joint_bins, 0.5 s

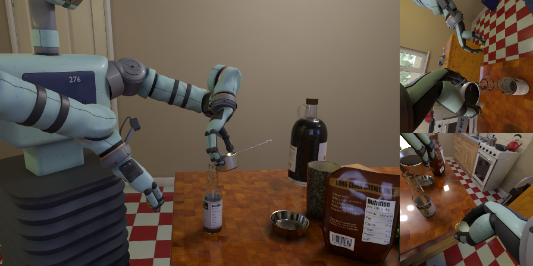R joints 97 41 -100 118 -144 59 -61, 408 28 128, -18 50 -85, 96 -11 -27, 21, tips 14 21 104, 17 56 105, 3 55 105. L joints 45 57 -27 113 102 -83 -13, 484 185 202, 37 7 -93, -17 99 0, 49, tips 12 -8 104, 18 -69 105, 4 -70 105. Torso joints 325. Camera 878 -349 429, -64 73 -25, 75 66 0

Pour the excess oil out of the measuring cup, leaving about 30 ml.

128 128 128 128 128 128 128 20 128 128 128 128 128 128 128 128 128 128 128 128 128 128 128 128 108 128 128 128 128 128 128 128 128 128 128
